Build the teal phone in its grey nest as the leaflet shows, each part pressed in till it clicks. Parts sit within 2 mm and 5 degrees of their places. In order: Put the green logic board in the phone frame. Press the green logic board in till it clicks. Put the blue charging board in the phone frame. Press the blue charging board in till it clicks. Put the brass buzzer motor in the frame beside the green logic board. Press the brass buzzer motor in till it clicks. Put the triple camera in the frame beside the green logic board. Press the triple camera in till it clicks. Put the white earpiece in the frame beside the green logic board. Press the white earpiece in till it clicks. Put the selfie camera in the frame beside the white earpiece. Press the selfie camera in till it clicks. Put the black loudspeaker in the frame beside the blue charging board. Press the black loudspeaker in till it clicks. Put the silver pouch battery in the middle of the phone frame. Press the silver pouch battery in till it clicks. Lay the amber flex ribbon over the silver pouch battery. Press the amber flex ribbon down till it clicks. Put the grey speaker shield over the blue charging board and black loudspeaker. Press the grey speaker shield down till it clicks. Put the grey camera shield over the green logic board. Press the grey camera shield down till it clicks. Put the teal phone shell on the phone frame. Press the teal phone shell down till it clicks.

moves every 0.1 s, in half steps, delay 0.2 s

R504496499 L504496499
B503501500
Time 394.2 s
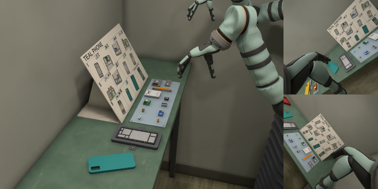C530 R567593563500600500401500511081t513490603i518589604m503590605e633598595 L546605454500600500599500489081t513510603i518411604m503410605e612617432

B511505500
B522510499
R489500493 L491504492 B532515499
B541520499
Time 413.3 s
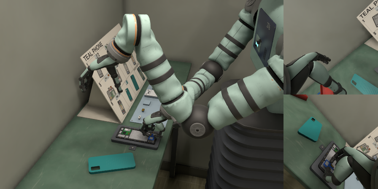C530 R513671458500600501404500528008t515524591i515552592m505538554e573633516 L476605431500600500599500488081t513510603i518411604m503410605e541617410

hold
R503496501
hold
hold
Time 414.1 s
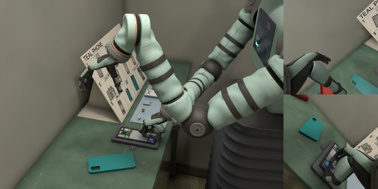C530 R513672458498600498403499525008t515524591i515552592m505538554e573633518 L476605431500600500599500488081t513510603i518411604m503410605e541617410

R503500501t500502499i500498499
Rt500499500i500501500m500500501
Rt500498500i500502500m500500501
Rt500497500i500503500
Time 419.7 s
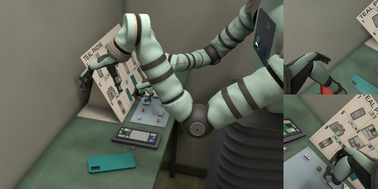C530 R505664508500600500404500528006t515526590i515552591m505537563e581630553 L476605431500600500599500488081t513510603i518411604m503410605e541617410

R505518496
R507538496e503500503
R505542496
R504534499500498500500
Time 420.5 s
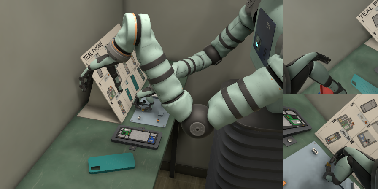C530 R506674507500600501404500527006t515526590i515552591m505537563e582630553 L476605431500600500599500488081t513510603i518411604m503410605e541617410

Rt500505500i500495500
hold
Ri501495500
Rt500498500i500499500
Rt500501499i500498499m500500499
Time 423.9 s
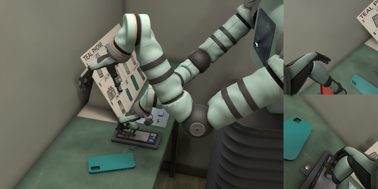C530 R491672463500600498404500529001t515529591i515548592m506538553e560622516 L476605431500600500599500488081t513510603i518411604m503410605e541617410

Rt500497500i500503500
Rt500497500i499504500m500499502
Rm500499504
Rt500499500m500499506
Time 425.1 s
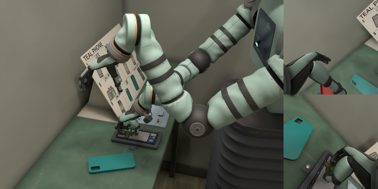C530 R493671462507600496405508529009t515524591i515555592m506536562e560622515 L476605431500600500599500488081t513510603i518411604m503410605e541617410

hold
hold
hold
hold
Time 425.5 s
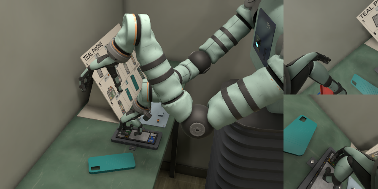C530 R495670461517598494406518529009t514524591i515555592m506536562e560622513 L476605431500600500599500488081t513510603i518411604m503410605e541617410

hold
R501498502
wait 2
R503496501
hold
R503498501
R503506501
R503516501
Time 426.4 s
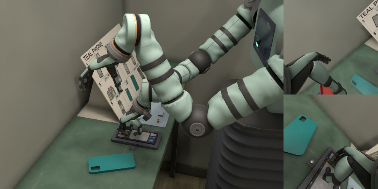C530 R495670461517598494406518529009t514524591i515555592m506536562e560622513 L476605431500600500599500488081t513510603i518411604m503410605e541617410

R503522501
R504528501i499501501
R504528501501500497500i499503504
R507526502i498505506
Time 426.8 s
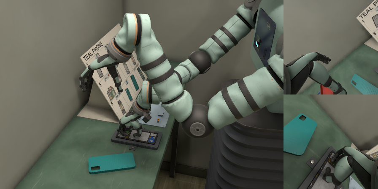C530 R495672461516599494406517529008t514524591i515552588m506536562e560621513 L476605431500600500599500488081t513510603i518411604m503410605e541617410

Ri498507508
R509524501i497509510
Ri497510511
Ri497512512
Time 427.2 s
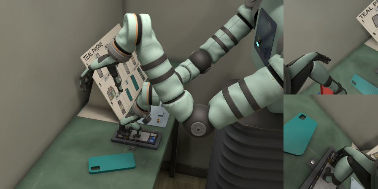C530 R494673461515599494406516529007t515524591i516550585m506536562e560621513 L476605431500600500599500488081t513510603i518411604m503410605e541617410

Ri496514512
Ri496516512
Ri496517511
R498498501500500500500
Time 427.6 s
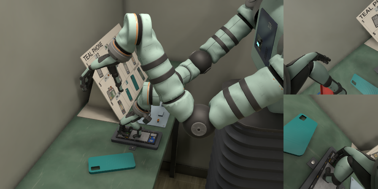C530 R495673461514599494405515529006t515524591i516549587m506536562e560621513 L476605431500600500599500488081t513510603i518411604m503410605e541617409

R501492502501500496500i496518510e491492505
R506486506i497516506e487488513
R517470526504500499500t499495500i497519503e501504534
R531452549503500503500i498516500
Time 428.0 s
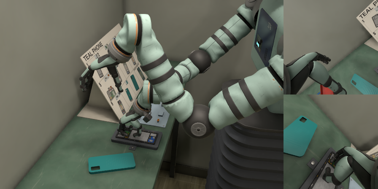C530 R495671460515599494405516529010t515524591i514556595m506536562e559621514 L476605431500600500599500488081t513510603i518411604m503410605e541617410

R545456569502500506500i501499496
R554474585502498506500i502490495
R557488593504498505500i502488496e552528584
R555496593504500507500e552520586
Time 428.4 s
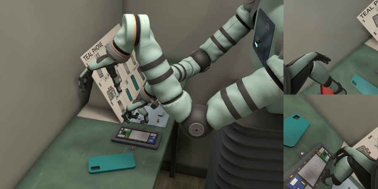C530 R501663472511599496405512529021t514519591i512570595m506536562e563625524 L476605431500600500599500488081t513510603i518411604m503410605e541617410

R554500591504500507500e557514586
R554500591504500505500e560508585
R556498591504500505500e562498584
R556498591504500505500e565488586
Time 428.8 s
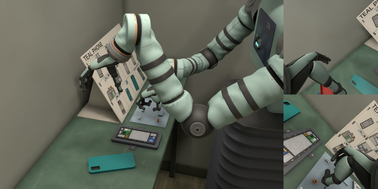C530 R513663492506600498404506528017t514519591i514560592m506536562e575631543 L476605431500600500599500488081t513510603i518411604m503410605e541617410

R552498586504498505500e561480581
R546498575504498505500e556476572
R534500558503500503500e543478553
R523504537503500501500e529484535
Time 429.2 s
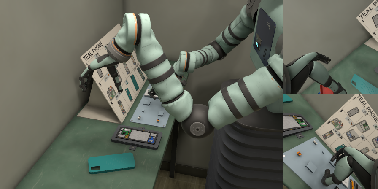C530 R525663513501600500404501527017t514519591i514560592m506536562e593627566 L476605432500600500599500488081t513510603i518411604m503410605e541617410

R513504519
hold
hold
hold
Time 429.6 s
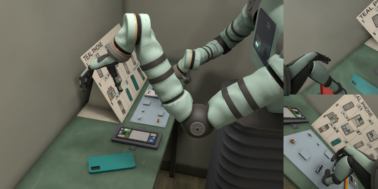C530 R528664519500600501404500527017t514519591i514560592m506536562e597625571 L476605431500600500599500488081t513510603i518411604m503410605e541617410

hold
hold
R503498497
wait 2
R503518495498500501500
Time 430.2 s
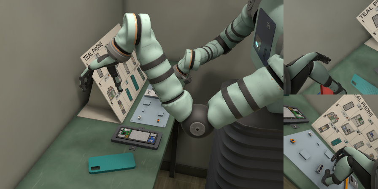C530 R528664518500600501404500527017t514519591i514560592m506536562e597625570 L476605432500600500599500488081t513510603i518411604m503410605e541617410

R504536494
R503538497498500501500
R501534497
R502520499
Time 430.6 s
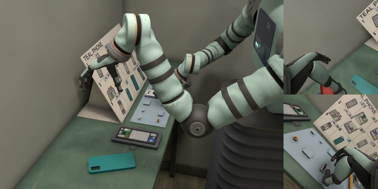C530 R529669518500600500404500527017t514519591i514560592m506536562e598626570 L476605431500600500599500488081t513510603i518411604m503410605e541617410

hold
hold
R501496497i500497500
Rt501502500i501495500
Ri501495500
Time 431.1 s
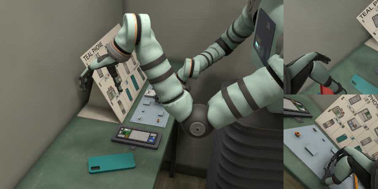C530 R529673518500600500404500527017t514519591i514560592m506536562e599626569 L476605431500600500599500488081t513510603i518411604m503410605e541617410

Rt501504500i501495500
Ri500495500
Rt500501500i500499500
Ri500497498
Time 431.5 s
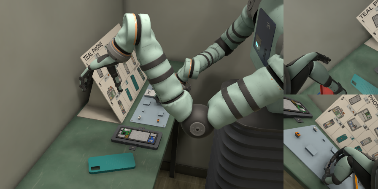C530 R528673517500600500404500527012t514521591i515555592m506536562e599626569 L476605431500600500599500488081t513510603i518411604m503410605e541617410

Rt500503498i501496497m500500498
R502496499m500500497
R501482497t500504498i501495498
R496466493t500505498i501493498m500500497e487496500
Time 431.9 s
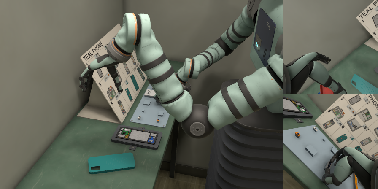C530 R529673517500600500404500527011t514521591i515554592m506536561e599626569 L476605431500600500599500488081t513510603i518411604m503410605e541617410

R480460471m500500497e468504479
R461464448t500506498i501492497e450518453
R447476429e435522433
R436490416t500506497m500500497e427518421
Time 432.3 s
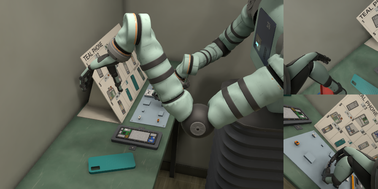C530 R525667513500600500404500527011t515522591i514555592m506536557e595627568 L476605432500600500599500488081t513510603i518411604m503410605e541617410

R432496411e427508415
R434496410e429498416
R434494412e430488418
R435496414m500501499e434480417
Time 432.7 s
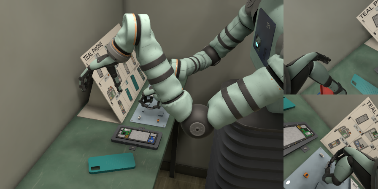C530 R509665493501600500404501527011t515522591i514554592m506536554e576630546 L476605431500600500599500488081t513510603i518411604m503410605e541617410

R433496415e436472416
R433498415e440464415
R440504421499500503500e447460419
R448510433e458458426
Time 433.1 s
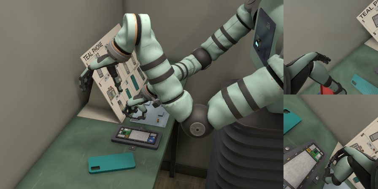C530 R494665474501600500404501527012t515522591i514554592m506537553e562624527 L476605431500600500599500488081t513510603i518411604m503410605e541617410

R467520458
R485526482
R497516497
R501502502
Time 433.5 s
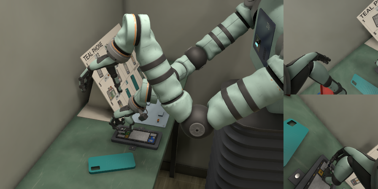C530 R486670463500600501404500527012t515522591i514554592m506537553e556618515 L476605431500600500599500488081t513510603i518411604m503410605e541617410

hold
R503498501
R503498501
hold
hold
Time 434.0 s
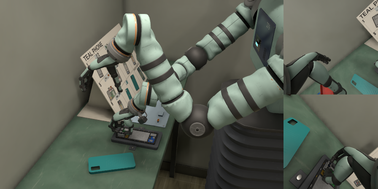C530 R486670463500600500404500527012t515522591i514554592m506537553e556618515 L476605431500600500599500488081t513510603i518411604m503410605e541617410

R503496503
hold
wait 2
R501500502494500502500
R501502502491498503500
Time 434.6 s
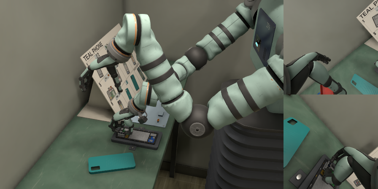C530 R486670464500600500404500527012t515522591i514554592m506537553e557618515 L476605431500600500599500488081t513510603i518411604m503410605e541617410

R503504501
R503504501t499505498i501494498
Rt500502499i501498499
Rt500499500i500501500
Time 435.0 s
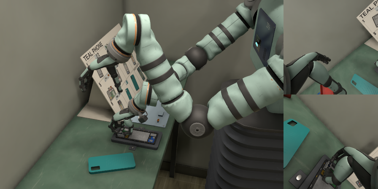C530 R486672464498600496404500526012t515522591i514554592m506537553e557619517 L476605431500600500599500488081t513510603i518411604m503410605e541617410

Rt500498500
Rt500497500i499503500
Rt499497500i499503500
Ri499505500m500499503
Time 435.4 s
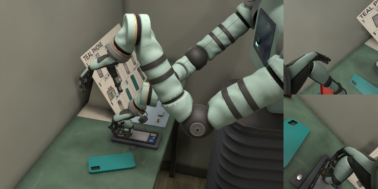C530 R486672464498600496404500526012t514521591i515555592m506537553e557619517 L476605431500600500599500488081t513510603i518411604m503410605e541617410

Ri500503499m500500505
Rt500500499
R503492501m500500505
R504488501499500498500m500500504
